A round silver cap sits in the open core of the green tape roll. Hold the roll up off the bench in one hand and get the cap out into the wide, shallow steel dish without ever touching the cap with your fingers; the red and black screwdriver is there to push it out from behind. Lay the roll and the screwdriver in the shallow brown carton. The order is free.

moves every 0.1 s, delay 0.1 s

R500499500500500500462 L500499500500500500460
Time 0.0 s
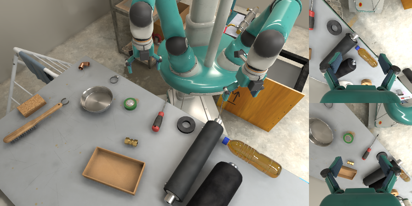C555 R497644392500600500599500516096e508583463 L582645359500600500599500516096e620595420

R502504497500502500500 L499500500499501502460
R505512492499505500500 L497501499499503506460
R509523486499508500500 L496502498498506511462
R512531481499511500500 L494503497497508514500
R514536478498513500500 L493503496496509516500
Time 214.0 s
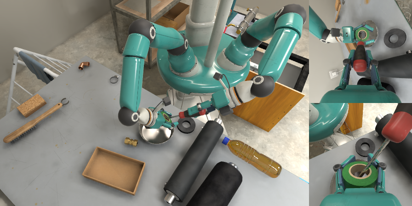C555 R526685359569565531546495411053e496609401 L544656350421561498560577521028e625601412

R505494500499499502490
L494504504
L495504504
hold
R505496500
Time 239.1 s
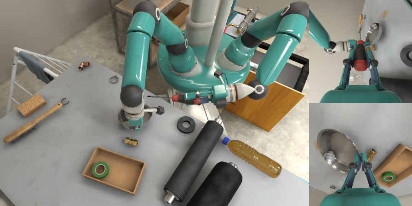C555 R487681350499600509516509402005e501598411 L540652362403526501526596508029e630600413

R458497524
R458498524
R458498523
R458498523
R458497523
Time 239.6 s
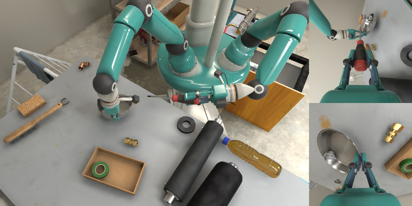C555 R465681363499600509516509402005e494598418 L540652362403526501526596508029e630600413

R458497523
R462500522
R467503520
R476508514502500501500
R486512508503500501500
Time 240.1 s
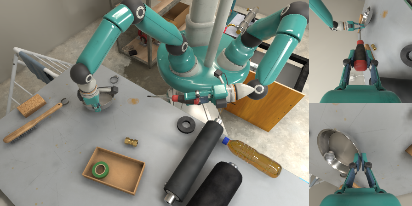C555 R445683374499600509516509402005e488600422 L540652362403526501526596508029e630600413

R494515503
R498515502503500501500
R500515502
R500515501501500500500
R500513502500500499500
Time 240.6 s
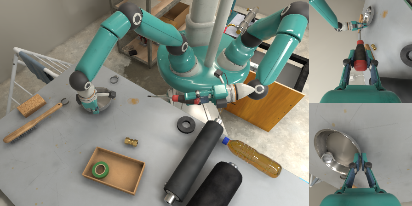C555 R442690375497599514516515402006e485604419 L540652362403526501526596508029e630600413

R500508503498500499518
hold
hold
R500503502
hold
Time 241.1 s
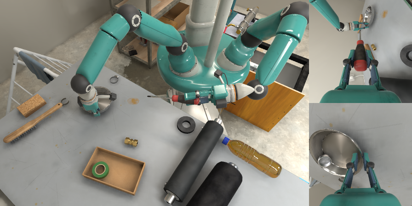C555 R442693375497599514516515402021e484605418 L540653362403526501526596508029e630600413

hold
hold
hold
R500487500
R501475500500500500530
R505466500500501499500
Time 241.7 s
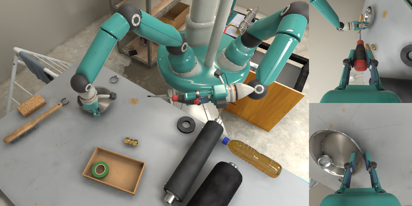C555 R442692375498599514516514402024e484605419 L540652362403526501526596508029e630600413

R511465499500502497500
R524466497500504493500
R537470495501507489500
R546473494501509487500
R549474494500509486500
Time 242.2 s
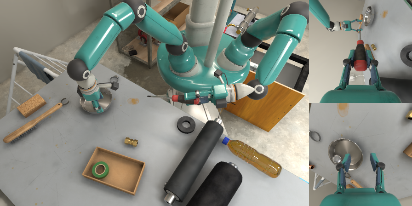C555 R452675374507599513511513401054e489599422 L540652362403526501526596508029e630600413

R550474494500509486500
R550474494500509485500
R550475494500509485500
R550475494500509485500
R550474494501509485500
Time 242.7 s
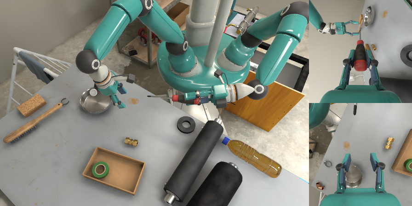C555 R478661370533594510498511401054e494594426 L540652362403526501526596508029e630600413

R550474494501509486500
R550474493500509486500
R549474493500509485500
R547475494500509485500
R544477494500509487500
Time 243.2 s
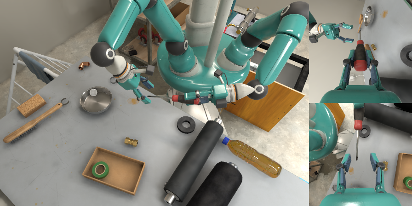C555 R504648367557582503485514402054e499590430 L540652362403526501526596508029e630600413

R535481495500507490500
R525486497500505492500
R512493498
R504497500
hold
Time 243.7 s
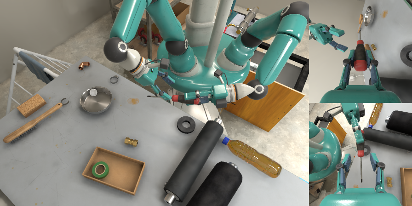C555 R520640364569573496477517404054e502587434 L540652362403526501526596508029e630600413

hold
hold
R508508500
R517516501
R522520501
R521519500
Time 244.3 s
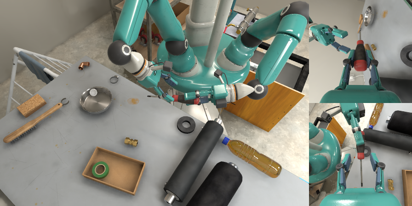C555 R524644364569572497477517404054e502587434 L540652362403526501526596508029e630600413

R517517500
R514513500
R508507500
hold
hold
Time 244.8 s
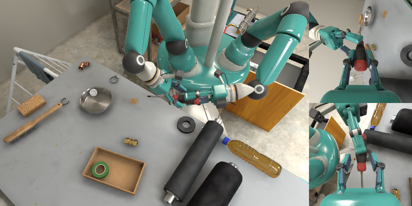C555 R532652364569572497477517404054e503587433 L540652362403526501526596508029e630600413

R500498501500500500460
R500498501500500500460
R500499501500500500460
hold
R500499500500500500460
R500498501500500500466
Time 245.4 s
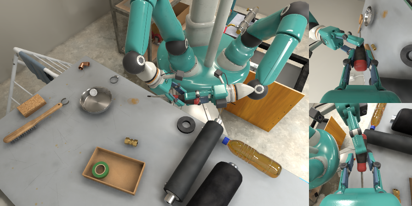C555 R532652364569572496477517404034e503587434 L540652362403526502526596508029e630600413

hold
hold
hold
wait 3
L500499499500500499525
hold
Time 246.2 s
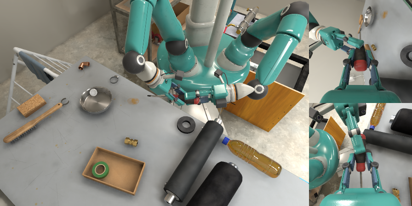C555 R532652364569572496477517404031e503587434 L540652363403526502526596508029e630600413

hold
hold
L500499501
hold
R495500501 L505497499
R484503503 L513495497
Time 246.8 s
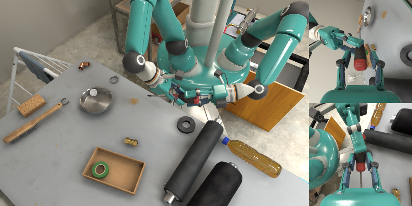C555 R532652364569572496477517404031e503587434 L540652362404527502527596508054e630600413

R475507496500502501500 L522493494500500501540
R470512482500505502500 L528491493500500501540
R468516470499507504500 L532489491500500500540
R467517464498509505500 L533487490500500500540
R466517463498509505500 L530487492500500500536
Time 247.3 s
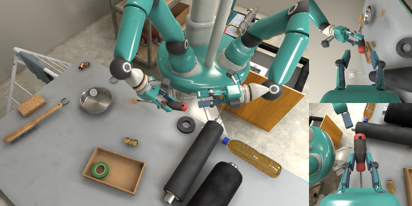C555 R519657358567574492471516406031e500591428 L552649359403526502526596508060e637599414

R467517462498509505500 L523488494
R467518461498509505500 L513493496
R467517461498510505500 L505496499
R466517462498510505500
R466517462497509505500
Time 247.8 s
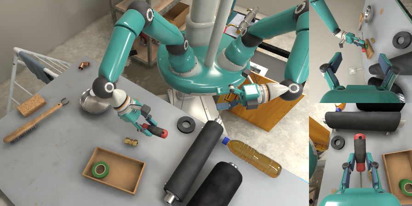C555 R501667337558579480455511411031e494601413 L562645356403526502526596508096e642599415

R466517462497509505500
R467517461498510505500
R468516462498509505500
R469516464498509504500 L500499501
R473513469498508504500
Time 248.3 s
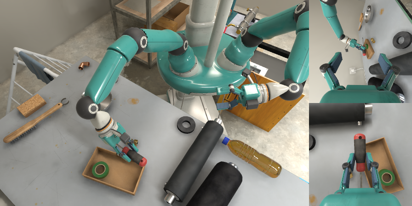C555 R484677317547582469441504419031e489618399 L562645356403526501526596508096e642599416

R480509477498506503500
R488504486498504502500
hold
R499498499
R500498500
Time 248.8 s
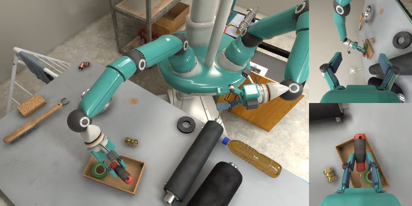C555 R474682307541583463434499425031e487633390 L562645356403526501526596508096e642599416

hold
hold
hold
R501504500500502500500
R501510499500504500500
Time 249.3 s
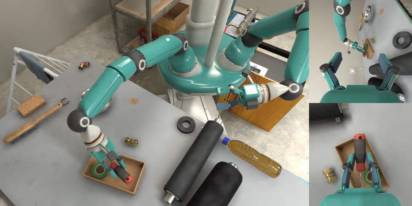C555 R474682307541583463434499425031e487633390 L562645356403526502526596508096e642599416

R501514499
R500514500500502500500
R500514500
R499513500
R500513501
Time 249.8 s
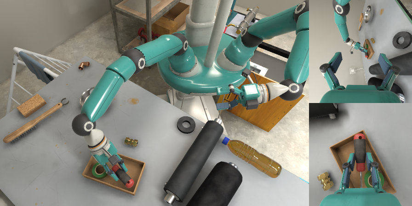C555 R475690306539583461431499428031e487632391 L562645356403526502526596508096e642599416

R500511501
R500506501
R499501501500500500513
hold
hold
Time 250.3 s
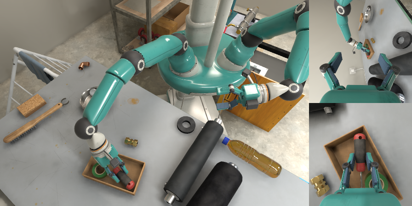C555 R475695306539583461431499428031e486634391 L562645356403526502526596508096e642599416

hold
hold
hold
hold
hold
R500487501
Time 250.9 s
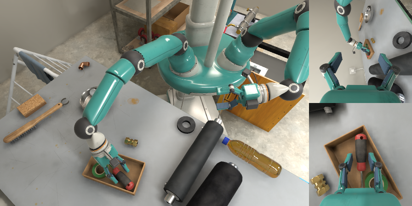C555 R475695306539583461431499428044e486634391 L562645356403526502526596508096e642599416

R499474502500500500540
R499462505500500500540
R501459509500500500540
R506458518500500500540
R513460527500499500534
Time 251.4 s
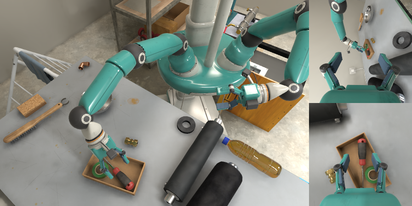C555 R475679309539583461430499428068e487628393 L562645356403526502526596508096e642599415

R516461533
R516465533
R513473527
R509482519
R505491509
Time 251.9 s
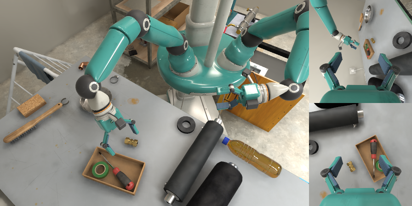C555 R482662324539583461431499428096e491605409 L562645356403526502526596508096e642599415

hold
R500499500
hold
hold
hold
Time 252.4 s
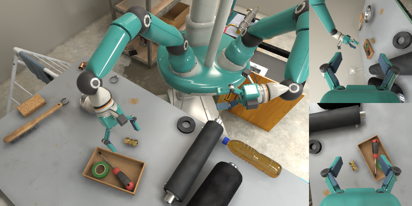C555 R483661325539583461431499428096e492603411 L562645356403526502526596508096e642599416

hold
hold
hold
hold
hold
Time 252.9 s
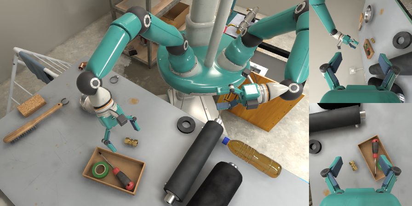C555 R483661325539583461431499428096e492603411 L562645356403526502526596508096e642599416

done
